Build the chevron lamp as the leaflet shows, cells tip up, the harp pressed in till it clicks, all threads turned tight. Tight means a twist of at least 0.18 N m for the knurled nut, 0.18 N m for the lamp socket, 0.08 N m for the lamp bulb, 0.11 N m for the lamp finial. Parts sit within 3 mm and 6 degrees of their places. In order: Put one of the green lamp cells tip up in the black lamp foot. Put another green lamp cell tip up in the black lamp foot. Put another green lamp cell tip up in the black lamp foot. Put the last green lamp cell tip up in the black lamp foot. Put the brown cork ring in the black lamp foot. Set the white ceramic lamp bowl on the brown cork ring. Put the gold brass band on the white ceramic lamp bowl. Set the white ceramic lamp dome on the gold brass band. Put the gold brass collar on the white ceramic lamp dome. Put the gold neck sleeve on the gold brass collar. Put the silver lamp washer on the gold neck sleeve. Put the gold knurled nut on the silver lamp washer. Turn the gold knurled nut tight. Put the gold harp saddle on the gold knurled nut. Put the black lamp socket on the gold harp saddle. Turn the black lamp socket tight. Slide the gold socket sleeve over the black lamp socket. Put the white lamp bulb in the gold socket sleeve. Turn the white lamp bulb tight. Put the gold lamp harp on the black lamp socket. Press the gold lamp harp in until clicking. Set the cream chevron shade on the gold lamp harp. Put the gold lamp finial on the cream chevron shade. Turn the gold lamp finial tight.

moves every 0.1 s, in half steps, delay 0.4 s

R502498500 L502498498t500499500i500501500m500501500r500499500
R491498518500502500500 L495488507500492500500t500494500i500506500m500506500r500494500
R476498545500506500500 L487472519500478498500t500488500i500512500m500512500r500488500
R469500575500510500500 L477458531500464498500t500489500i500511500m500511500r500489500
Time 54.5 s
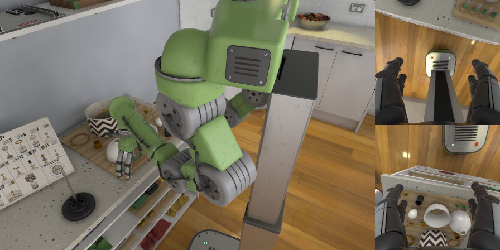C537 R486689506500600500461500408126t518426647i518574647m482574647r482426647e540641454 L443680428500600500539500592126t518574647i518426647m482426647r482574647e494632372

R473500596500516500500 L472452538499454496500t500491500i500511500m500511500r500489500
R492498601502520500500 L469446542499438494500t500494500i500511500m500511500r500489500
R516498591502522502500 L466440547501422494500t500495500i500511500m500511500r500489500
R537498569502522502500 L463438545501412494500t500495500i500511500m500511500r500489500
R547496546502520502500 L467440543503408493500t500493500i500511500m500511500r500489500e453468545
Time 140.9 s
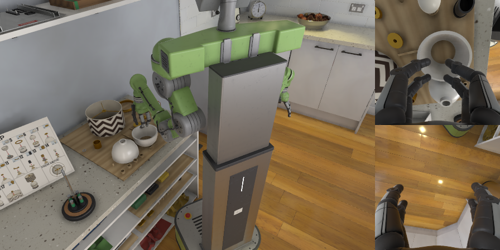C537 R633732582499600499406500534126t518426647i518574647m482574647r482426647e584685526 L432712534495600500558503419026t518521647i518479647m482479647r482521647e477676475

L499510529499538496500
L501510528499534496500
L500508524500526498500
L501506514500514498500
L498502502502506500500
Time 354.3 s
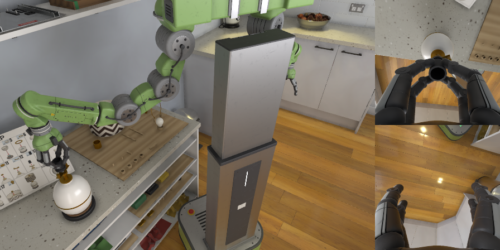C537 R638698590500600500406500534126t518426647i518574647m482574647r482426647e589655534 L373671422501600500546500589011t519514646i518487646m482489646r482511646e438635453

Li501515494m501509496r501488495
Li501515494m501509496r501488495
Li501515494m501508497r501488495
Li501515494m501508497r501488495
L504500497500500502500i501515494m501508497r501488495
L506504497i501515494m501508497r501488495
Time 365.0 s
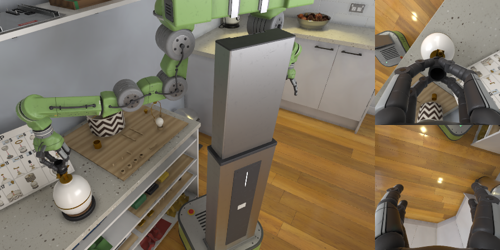C537 R638698590500600500406500534126t518426647i518574647m482574647r482426647e589655534 L373674422500600500401500512005t520508646i518487645m482489647r482511646e442620455

L502498500500596500500t499491495i500512495m500516492r500486494
L502498500500562500500t499503499i500501499m500501497r500500499e500502500
L502498500500532500500t499514500i500490501m500489499r500511501
Lt499515500i500488501m500487500r500514501
Lt498514501i500487502m500486501r500514501
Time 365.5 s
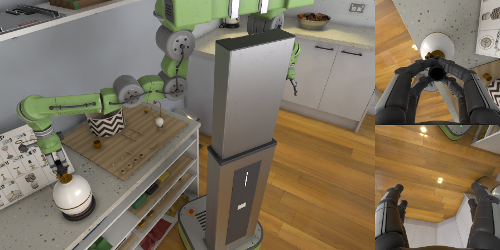C537 R638698590500600500406500534126t518426647i518574647m482574647r482426647e590656534 L374674422500600500460500592005t520508646i518487645m482489647r482511646e443616455

Lt499506500i500494500m500493500r500507500
Lt499501500i500499500m500498500r500502500
L500500500500486500500r500499500
L500500500500466500500t500499500m500501500
L502500500500434500500
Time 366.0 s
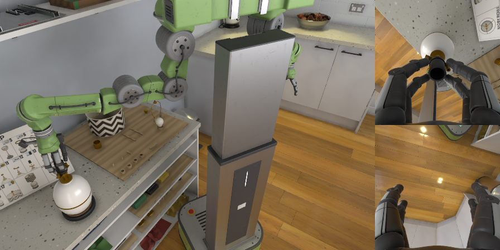C537 R638698590500600500406500534126t518426647i518574647m482574647r482426647e590656534 L374674422500600500474500596035t518526647i518475647m482475647r482525647e443617455

L502498500500404500500
L502498500500386500500
L502498500500382500500
L502500500500380500500
L502500500500380500500
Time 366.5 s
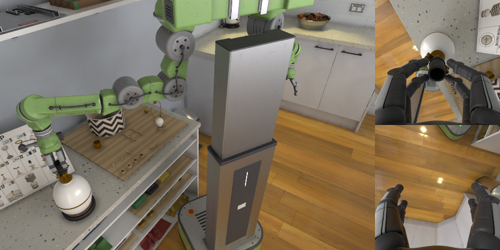C537 R638698590500600500406500534126t518426647i518574647m482574647r482426647e590656534 L374674422500600500435500576033t518525646i518475646m482475646r482525647e442619455

L502500500500382500500
L502500500500382500500
L500498500500382500500
L500498500500382500500
L502498500500382500500
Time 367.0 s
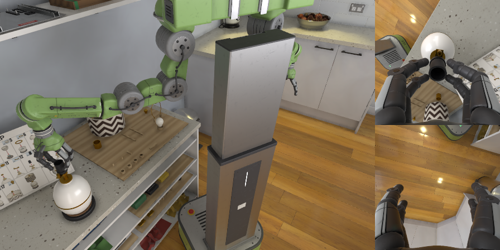C537 R638698590500600500406500534126t518426647i518574647m482574647r482426647e590656534 L374674422500600500402500478033t518525646i518475646m482475646r482525647e442625455

Re497486496 L502500500500380500500
L502500500502380500500
L500498500502382500500
L502502500500382500500
L500498500500382500500
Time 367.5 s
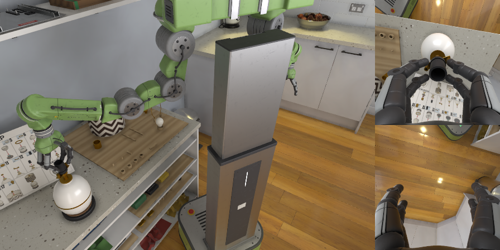C537 R638698590500600500406500534126t518426647i518574647m482574647r482426647e590656534 L374674422500600500474500404033t518525646i518475646m482475646r482525647e441630455

L502498500500380500500
L502498500500380500500
L502500500500382500500
L502500500502382500500
L502498500502382500500
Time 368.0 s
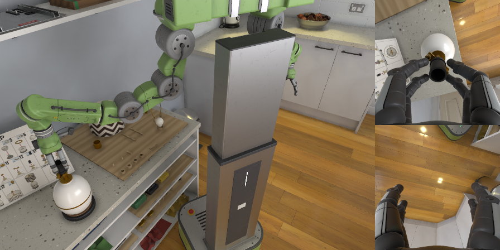C537 R638698590500600500406500534126t518426647i518574647m482574647r482426647e589655534 L374674422500600500573500431033t518525646i518475646m482475646r482525647e440634454

L502498498500382500500
L502498500500382500500
L502498500500384500500t500499500i500501500m500501500r500498500
L502498500500408500500t500495500i500505500m500505500r500495500
L502500500500438500500r500495500
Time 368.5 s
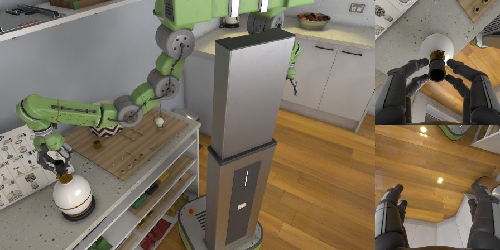C537 R638698590500600500406500534126t518426647i518574647m482574647r482426647e589655534 L374674422500600500595500532033t518525646i518475646m482475646r482525647e439638453

L502500500500470500500t500496500i500505500m500505500r500495500
L500498500500490500500t500496500i500505500m500505500r500495500
Lt500496500i500505500m500505500r500495500
L502498500t500496500i500505500m500505500r500495500
Lt500496500i500505500m500505500r500495500
